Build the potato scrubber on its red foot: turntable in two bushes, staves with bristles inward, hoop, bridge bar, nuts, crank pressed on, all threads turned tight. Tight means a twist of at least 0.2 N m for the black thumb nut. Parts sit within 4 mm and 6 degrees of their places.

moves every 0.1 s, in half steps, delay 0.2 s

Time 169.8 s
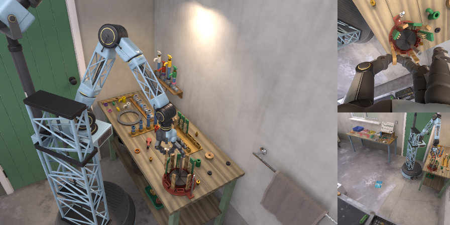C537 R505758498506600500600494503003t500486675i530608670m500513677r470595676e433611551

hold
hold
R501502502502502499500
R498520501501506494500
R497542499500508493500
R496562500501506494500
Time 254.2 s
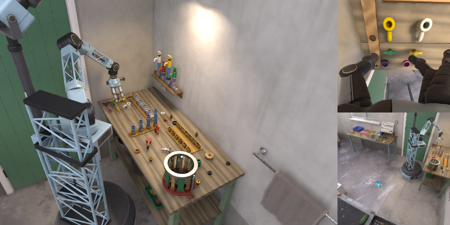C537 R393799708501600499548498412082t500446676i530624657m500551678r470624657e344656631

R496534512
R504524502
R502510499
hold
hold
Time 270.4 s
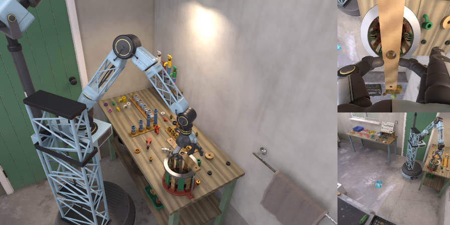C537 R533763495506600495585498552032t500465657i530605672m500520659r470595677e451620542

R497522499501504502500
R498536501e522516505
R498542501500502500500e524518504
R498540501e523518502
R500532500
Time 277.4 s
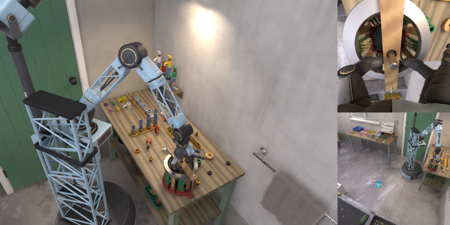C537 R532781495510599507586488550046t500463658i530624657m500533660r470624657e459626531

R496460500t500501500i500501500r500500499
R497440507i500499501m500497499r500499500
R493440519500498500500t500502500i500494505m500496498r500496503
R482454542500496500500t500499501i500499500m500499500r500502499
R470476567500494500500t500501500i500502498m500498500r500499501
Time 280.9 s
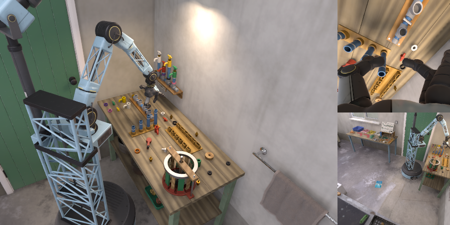C537 R478782650505600508551490585043t500465658i530625656m500532660r470625657e417621596

R543572551502494499500
R543570548503494501500
R544566543e543564541
R546560537503498498500e538562537
R543556534
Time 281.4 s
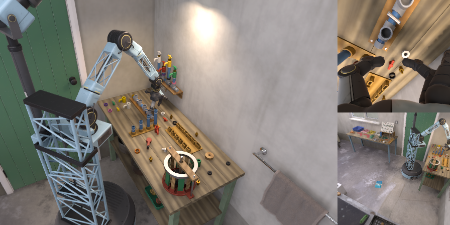C537 R488800664504600508545491589043t500465658i530625656m500532660r470625657e430638610

R542550528502498499500
R536542522
R528532518
R515518509
R507508503
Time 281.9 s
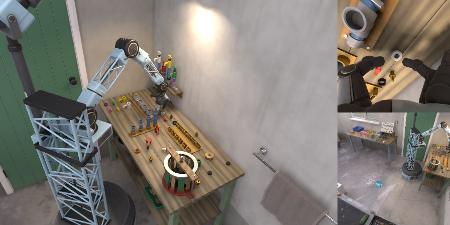C537 R498813672504600509544490589043t500465658i530625656m500532660r470625657e439653618

hold
hold
hold
R502514506
R505530511
R504540509
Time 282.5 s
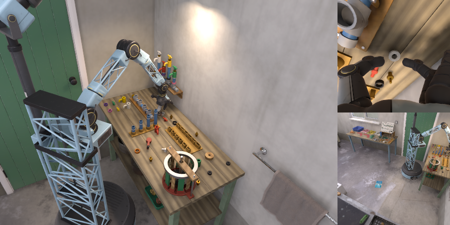C537 R499814672505599509544489589043t500465658i530625656m500532660r470625657e440655619

R502532503t500503500m500499500
R500520500t500507500m500495500
R501512502t500506500
Rt500505500m500495500
Rt500503500m500495500
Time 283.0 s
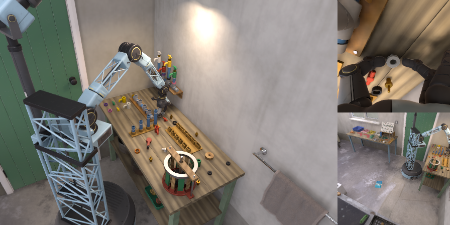C537 R500822674504599509544490589037t500469658i530625656m500530660r470625657e443661621

Rt500503500m500495500
Rm500495500
Rt500501498i500498502m500496498r500498502
Rt500504497i500493506m500492496r500493506
Rt500507496m500488494r500493506
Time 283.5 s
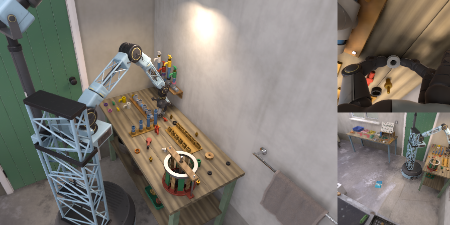C537 R500822674505599509544489589029t500472658i530625657m500525660r470625657e443662622

Ri500493506r500492506
Rt500508497i500492506m500488495r500492506
R499488498i500492506m500488495r500492506
R497470499t500508497i500492506r500492505
R491448494i500492505r500492505
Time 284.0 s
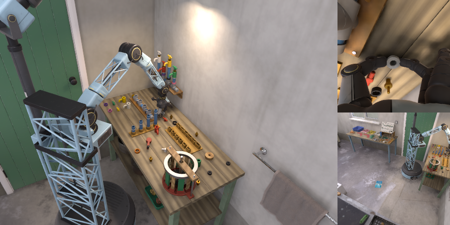C537 R500822674505599509544489589027t500473657i530615665m500523659r470614665e443662622

R476436482i500493504r500492505
R462430467i500496502r500492505
R450426456i500495503r500492505
R445424448i500494503r500494503
R446418442
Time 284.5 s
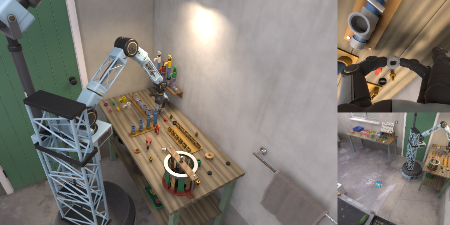C537 R494808670505599510544489589027t500473657i530605672m500523659r470602673e438651617

R448416441
R451412439i500497501r500498500
R455414434i500496501r500498501e441426438
R462416427
R473424418
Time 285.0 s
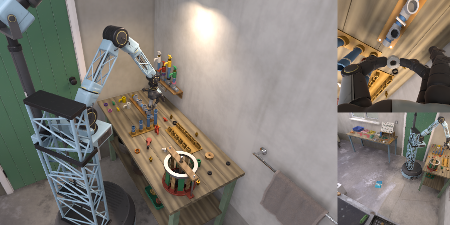C537 R481787656505599510544488589027t500473657i530598675m500523659r470596676e425630602

R486432409
R500440400
R509448396
R520458392
R528466389
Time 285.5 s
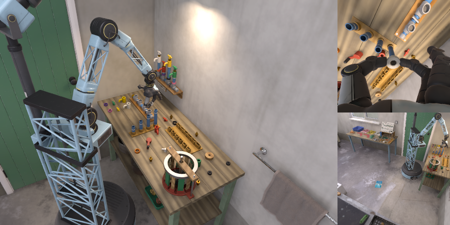C537 R477770634505599510544488589027t500473657i530595676m500523659r470595676e414614583

R533472388
R536476391497502499500
R539480391
R542484392
R544486391
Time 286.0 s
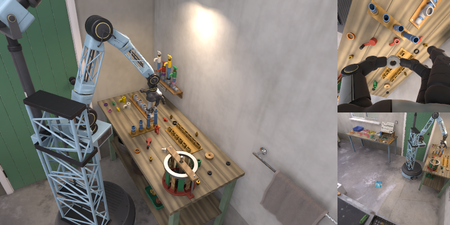C537 R484762606505599510545489589027t500473657i530595676m500523659r470595676e412606565

R545488392
R545488392498502501500
R545488392
R546488391
R546488391
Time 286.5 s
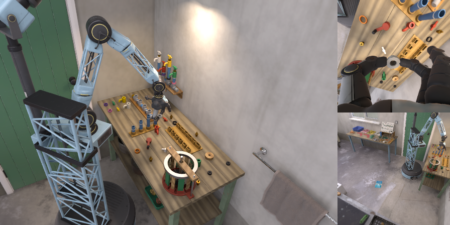C537 R495759579505599510546489588027t500473657i530595676m500523659r470595676e415605555

R547488393
R545490392499502498500
R545490392
R545488392
R546488391
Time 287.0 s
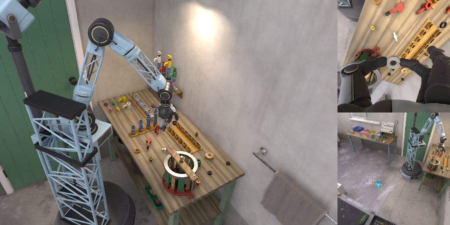C537 R506756552505599510546489588027t500473657i530595676m500523659r470595676e420605547

R546488391498502501500
R545490392
R546490394
R546488394
R545488392
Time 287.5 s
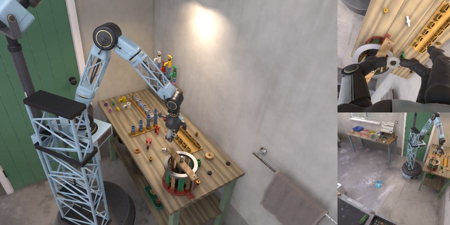C537 R517753525504599510547489588027t500473657i530595676m500523659r470595676e428608541

R540492403499502498500e544520479
R533500422
R522512450
R510524475
R503526491
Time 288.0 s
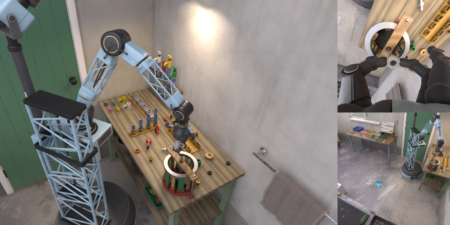C537 R527751501505599510547489587027t500473657i530595676m500523659r470595676e439612535

R500518500
hold
hold
hold
R500500500
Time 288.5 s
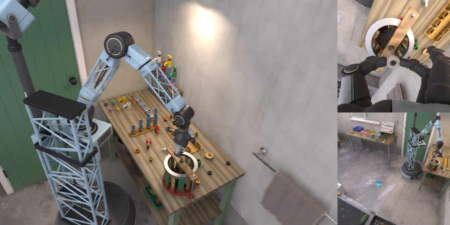C537 R528756499505599509548489587027t500473657i530595676m500523659r470595676e443615533

hold
R500500500
hold
R500502500
R500516500498500504500
R498534501497500507500
R499544503497500507500
R501542502
R500526500
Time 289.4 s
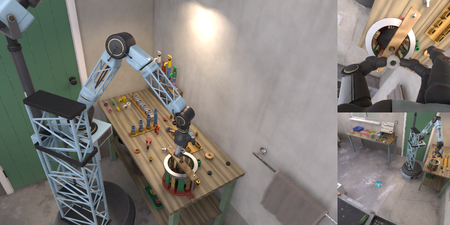C537 R528759499503600508548491587027t500473657i530595676m500523659r470595676e446616534

hold
hold
hold
hold
R500500500
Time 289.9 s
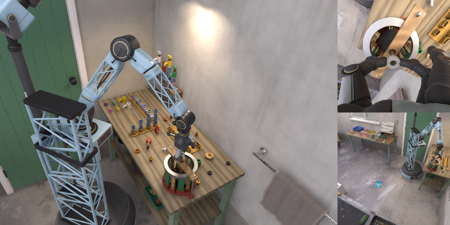C537 R528764499502600508548493587027t500473657i530595676m500523659r470595676e450619534

R500504500
R500508500
R500512500
R500512500
R499512498
R499512498
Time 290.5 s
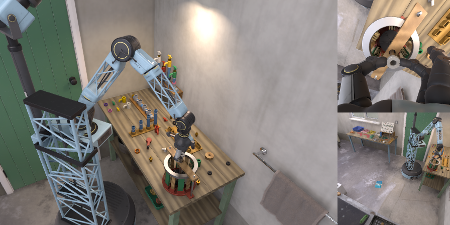C537 R528766499502600508548493587027t500473657i530595676m500523659r470595676e451619534

R500512500
R500512500
R500512500
R499512498
R500512500
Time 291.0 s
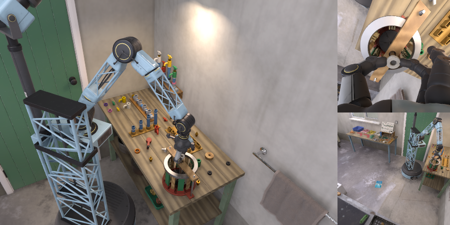C537 R528769499502600508548493587027t500473657i530595676m500523659r470595676e452620534

R500512500
R500512500
R500512500
R501512502
R501512502
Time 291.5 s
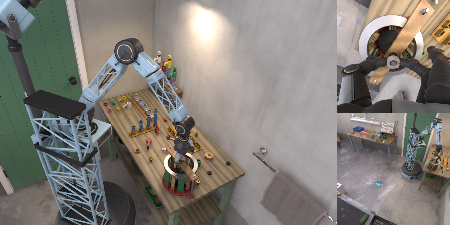C537 R528772499502600508548493587027t500473657i530595676m500523659r470595676e454622533

R498512501
R498512501
R500512500
R500512500
R500512500
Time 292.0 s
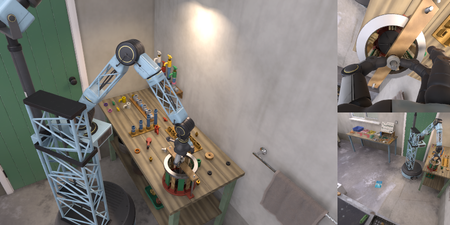C537 R528776499502600508548493587027t500473657i530595676m500523659r470595676e456623533

hold
hold
R499502498
hold
hold
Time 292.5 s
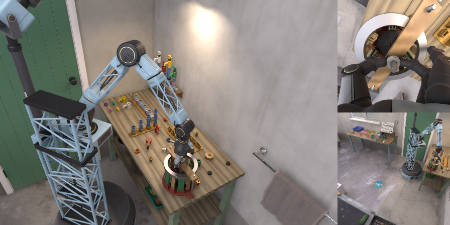C537 R528777499502600508548493587026t500473657i530595676m500523659r470595676e457624532

Rt500504498m500494498
Rt500499500m500499500
Rm500501500
Rt500499500
Rt500499500
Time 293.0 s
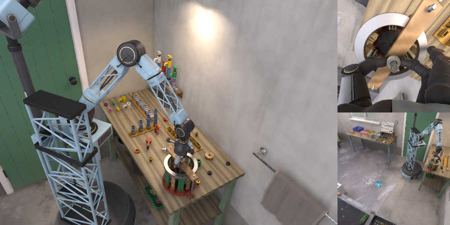C537 R528777499502600508548493587029t500472657i530595676m500524659r470595676e457624532

Rt500498500i500502499m500501500r500502499
Rt500496500m500504500
Rt500495500
Rt500498500m500503500
Rt500499501i500512494r500513493
Ri500519489m500501501r500517490
Ri500517490r500516490
Ri500514491r500514490
